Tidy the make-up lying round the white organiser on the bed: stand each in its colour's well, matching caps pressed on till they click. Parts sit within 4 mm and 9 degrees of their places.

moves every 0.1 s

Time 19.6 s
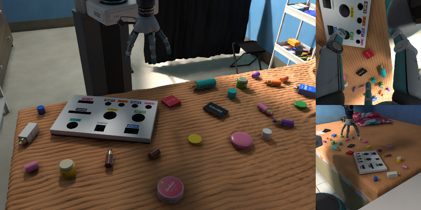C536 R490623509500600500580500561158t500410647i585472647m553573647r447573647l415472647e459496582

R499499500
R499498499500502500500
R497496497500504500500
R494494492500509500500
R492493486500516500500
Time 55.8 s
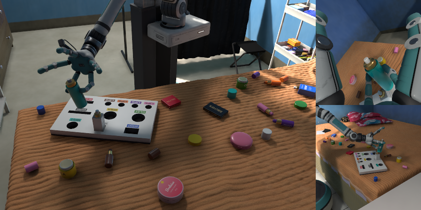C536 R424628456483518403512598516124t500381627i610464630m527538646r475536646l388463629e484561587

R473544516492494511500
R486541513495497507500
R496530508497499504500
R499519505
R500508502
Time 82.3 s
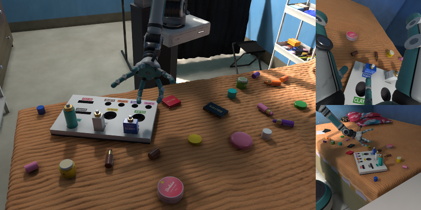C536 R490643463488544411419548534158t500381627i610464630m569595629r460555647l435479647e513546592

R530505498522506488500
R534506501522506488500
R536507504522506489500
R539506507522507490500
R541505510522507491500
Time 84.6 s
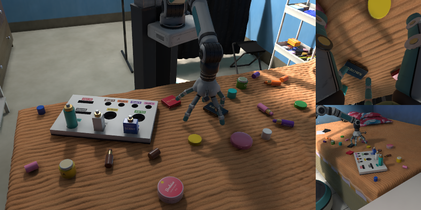C536 R549672477500600500455500589158t500381627i610464630m569595629r460555647l435479647e535568570

hold
hold
Rr496505501l494498501
Rr491512497l485495497
Rr491512497l485495497
Rr492511497l486496497
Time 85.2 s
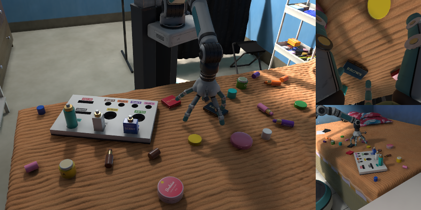C536 R548672477500600500455500589158t500381627i610464630m569595629r453565645l422475645e535569570

Rr495507499l491497498
Rr496505499l493498499
Rr496505499l493498498
Rr496505499l494498499
Rr497505499l494498498
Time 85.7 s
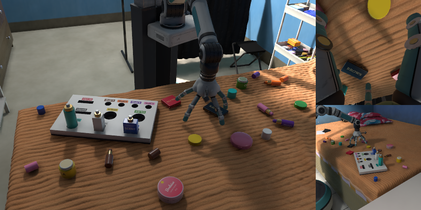C536 R548672477500600500455500589158t500381627i610464630m569595629r446574643l410471643e535569570

Rr497505499l494498498
Rr497505498l494498498
Rr496505498l495498498
R500500501r496505498l496499499
R499504502
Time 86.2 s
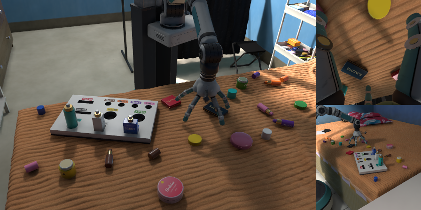C536 R549673477500600500455500589158t500381627i610464630m569595629r440582640l403468640e535569570

R499508503500501500500
R499515503500502500500
R500520503499502500500
R500519503
R500515502
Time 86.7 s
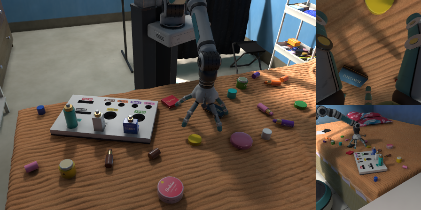C536 R548682479500600500458500591158t500381627i610464630m569595629r440583640l402469640e535571568

R499511501
R499507501
R500503501
hold
hold
hold
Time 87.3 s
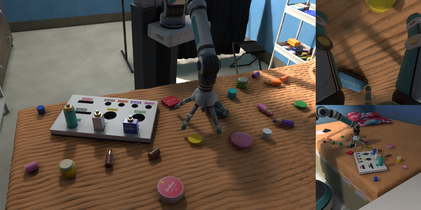C536 R548685479500600500458500591158t500381627i610464630m569595629r440583640l402469640e535573567

R499492501
R500484501
R500475500
R500469500
R500471501500499500500
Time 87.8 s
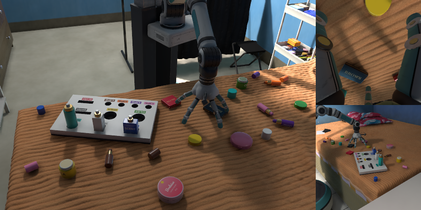C536 R548675479500600499458501591158t500381627i610464630m569595629r440583640l402469640e535568570

R501480501
R501494501501499500500
R500504501500499500500
R500506501500499500500
hold
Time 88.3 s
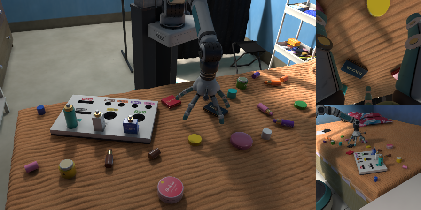C536 R549672479500600500456500590158t500381627i610464630m569595629r440583640l402469640e535567571

hold
hold
R499504501
R499509500
R499515499
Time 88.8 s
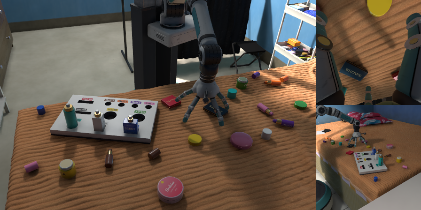C536 R548675478500600500456500590158t500381627i610464630m569595629r440583640l402469640e535568570

R500519499
R500519500
R500515500
R500510500
R500507501
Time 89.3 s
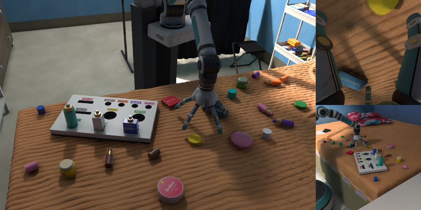C536 R549684478500600500456500590158t500381627i610464630m569595629r440583640l402469640e535573567

R500503501
hold
hold
R499493501
R499485501
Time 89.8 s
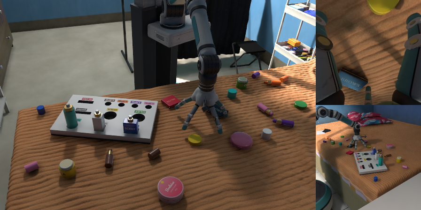C536 R548683478500600500456500590158t500381627i610464630m569595629r440583640l402469640e535573567

R500475500
R500469501
R500471501
R500480502
R500493502
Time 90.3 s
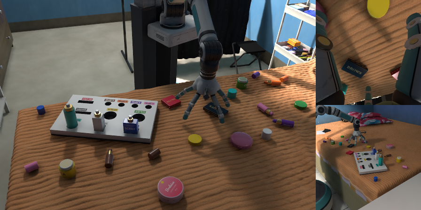C536 R548670478500600500456500590158t500381627i610464630m569595629r440583640l402469640e534567571

R500504502
R500506501
hold
hold
hold
R500503501
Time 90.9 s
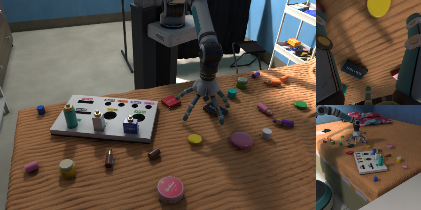C536 R549673478500600500456500590158t500381627i610464630m569595629r440583640l402469640e535568570

R500508500
R500516500
R499520500
R499518500
R500514500
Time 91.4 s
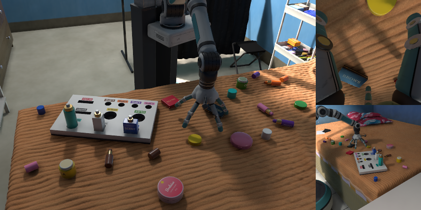C536 R548682478500600500456500590158t500381627i610464630m569595629r440583640l402469640e535572568

R500510501
R500507501
R500503500
hold
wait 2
Rr508489506l513504506
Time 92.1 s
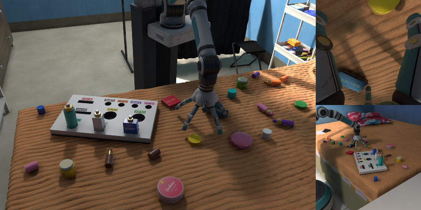C536 R549685478500600500456500590158t500381627i610464630m569595629r440583640l402469640e535573567

hold
Rr508490505l512503505
Rr504494503l508502503
Rr505491504l510504504
Rr505488504l512507504
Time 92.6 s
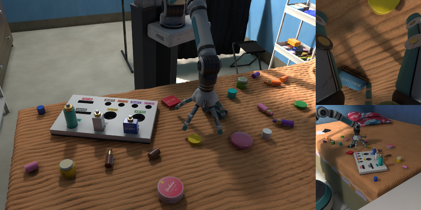C536 R549685478500600500456500590158t500381627i610464630m569595629r449574646l416470646e535573567

Rr505485505l513509505
R499500501r503484504l512512504
Rr500483504l509514504
Rr497482503l507516503
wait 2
R500495501
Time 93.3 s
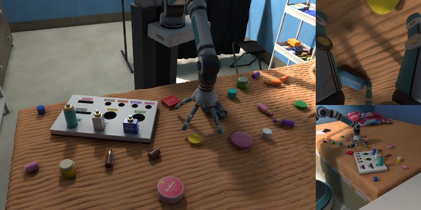C536 R548684478500600500456500590158t500381627i610464630m569595629r451572647l418470647e535573567

R500489501
R500479500
R500474501
R500475501
R500482501
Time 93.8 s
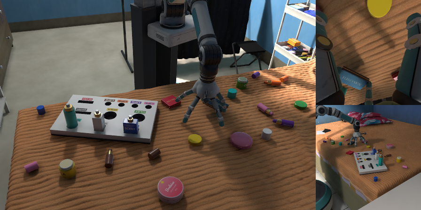C536 R549674478500600500456500590158t500381627i610464630m569595629r451572647l418470647e535569570

R500490501
hold
hold
hold
R499492501
R496484501499500500500
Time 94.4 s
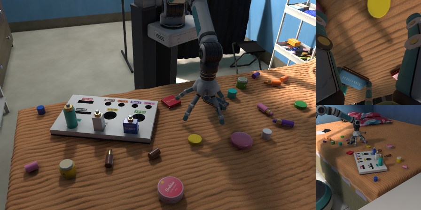C536 R549671478500600500456500590158t500381627i610464630m569595629r451572647l418470647e535567571

R489472500497500501500
R479464497495501502500
R466462490491501503500
R454466484488501504500
R447472481486502505500
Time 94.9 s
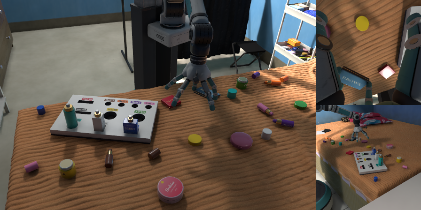C536 R534654473495599486456510589158t500381627i610464630m569595629r451572647l418470647e529558578

R444476480485501506500
R443479482485500507500
R442481483485500507500
R441482484485500508500
R441483486485499509500
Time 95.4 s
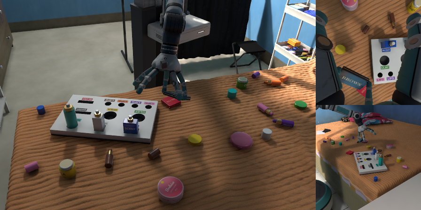C536 R502643462483590460455529584158t500381627i610464630m569595629r451572647l418470647e519552583

R441483488485498509500
R440483490485498509500
R439483492485497510500
R440483495485496511500
R440483499484495512500
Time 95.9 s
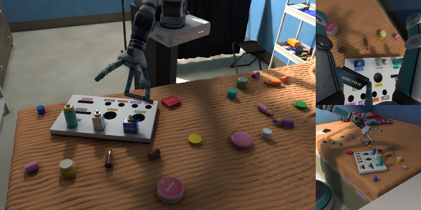C536 R468634456472571436444542571158t500381627i610464630m569595629r451572647l418470647e509550587

R440483503484494512500
R441485507484493513500
R443486511484492514500
R446489517484490514500
R451493523484489514500
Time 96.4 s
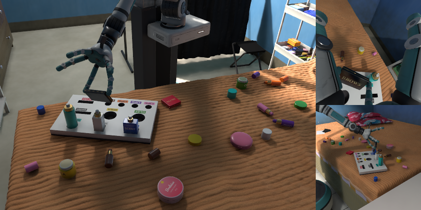C536 R436626460469541414424543548158t500381627i610464630m569595629r451572647l418470647e497550592

R459500529485488513500
R467506533485488512500
R475517537485488511500
R482527539486489510500
R490535532489492507500
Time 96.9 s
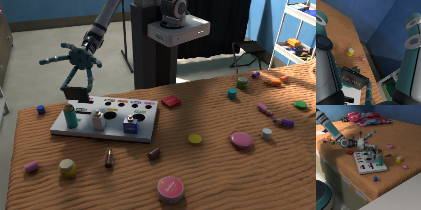C536 R420632478484510402408533518158t500381627i610464630m569595629r451572647l418470647e480557595

R497537522493496504500
R500529512496499502500
R501517506
R501508502
hold
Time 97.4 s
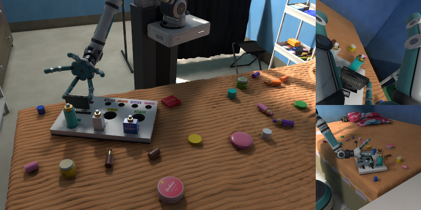C536 R419646484487503401406531513158t500381627i610464630m569595629r451572647l418470647e473565592

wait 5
R502499501
hold
hold
R500498500
R500499500
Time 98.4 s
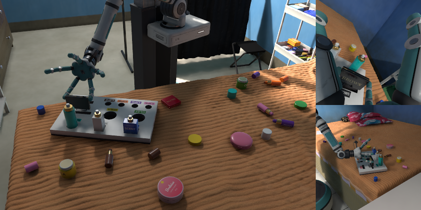C536 R419646484487503401406531513158t500381627i610464630m569595629r451572647l418470647e473565592

R499501498502500499500
R498502495505500498500
R498503492508500496500
R497504491509500495500
R497504493507500497500
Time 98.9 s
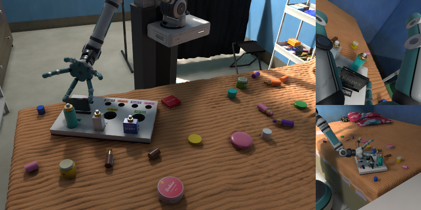C536 R418648481488514402408535516158t500381627i610464630m569595629r451572647l418470647e474564592

R499505496505500499500
R500505499
R501503500
R500502500
R499501500
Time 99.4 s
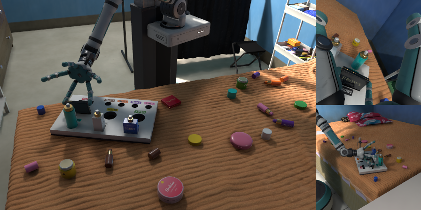C536 R417651480488518402408535518158t500381627i610464630m569595629r451572647l418470647e474565591

R499500500499500500500
R499500502498500501500
R501501505495500502500
R504502508493500503500
R505503510492500504500r496499499l497505499
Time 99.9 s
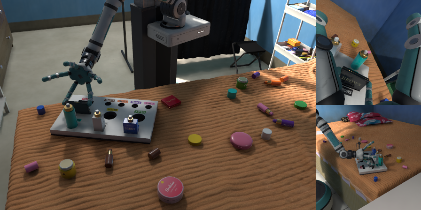C536 R417651481488512401407534516158t500381627i610464630m569595629r450572647l418470647e472567591

R504504509491500505500r495499499l496508499
R504504507494500503500r493498499l495510499
R503503504497500502500r495494501l498512500
R501503503498500501500r498490503l503513502
R501506502r502486505l509512504
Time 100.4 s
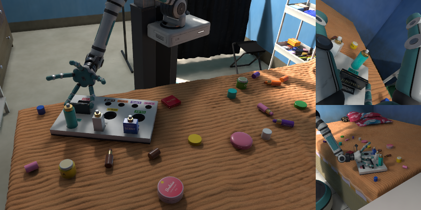C536 R419654484487502401406531513158t500381627i610464630m569595629r444576644l410473644e470571589

R501506501
R501506500
Rl508500503
Rl508500503
Rl509502503
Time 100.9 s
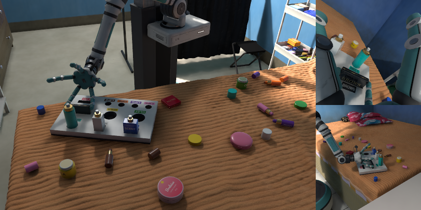C536 R419656484487501401406530513158t500381627i610464630m569595629r449572647l416468646e469573589

Rl508508503
Rr495507497l497501499
Rr489515491l486498493
Rr489514491l483497492
Rr490513491l484496491
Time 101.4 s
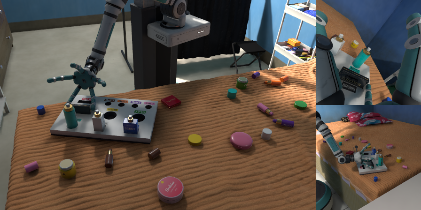C536 R419656484487502401405530513158t500381627i610464630m569595629r441582642l408466642e469573589

Rr497504497l492499496
Rr501499500l499502500
Rr501499500l502503502
Rr501498501
Rr501498501l502502501
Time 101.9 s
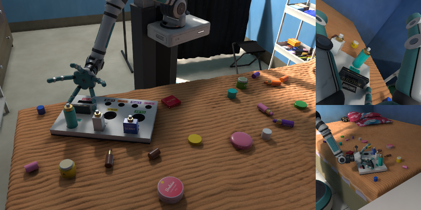C536 R419656484487501401406530512158t500381627i610464630m569595629r439585639l402468640e469573589

hold
hold
R501496507t500529520i475508517m484478518r508489507l512504507
R502492513
R502486517i478507514
R504482518501500500500m493491505
